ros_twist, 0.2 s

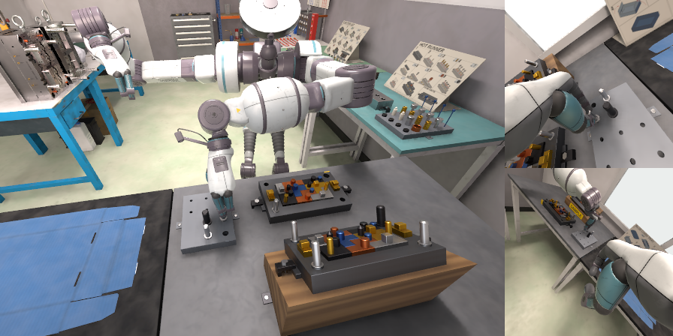R 481 -515 247, 1 0 -100, 82 57 0, 10, tips 24 37 133, 26 80 136, 9 54 93. L 853 -156 75, 4 1 -100, -96 -29 -4, 0, tips 21 -45 153, 24 -73 154, 9 -54 84. Base. Camera 1270 -65 573, -77 -1 -64, 0 100 -1

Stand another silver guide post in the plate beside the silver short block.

right_twist: {linear: {x: 0.000, y: 0.000, z: 0.000}, angular: {x: 0.00, y: 0.00, z: 0.00}}
right_gripper: {position: 0.010}
right_thumb: {thumb_x: 0.000, thumb_y: 0.000, thumb_z: 0.000}
right_index: {index_x: 0.000, index_y: 0.000, index_z: 0.000}
right_middle: {middle_x: 0.000, middle_y: 0.000, middle_z: 0.000}
left_twist: {linear: {x: 0.001, y: 0.000, z: 0.059}, angular: {x: 0.00, y: 0.00, z: 0.00}}
left_gripper: {position: 0.000}
left_thumb: {thumb_x: 0.000, thumb_y: 0.000, thumb_z: 0.000}
left_index: {index_x: 0.000, index_y: 0.000, index_z: 0.000}
left_middle: {middle_x: 0.000, middle_y: 0.000, middle_z: -0.016}
cmd_vel: {linear: {x: 0.000, y: 0.000}, angular: {z: 0.00}}
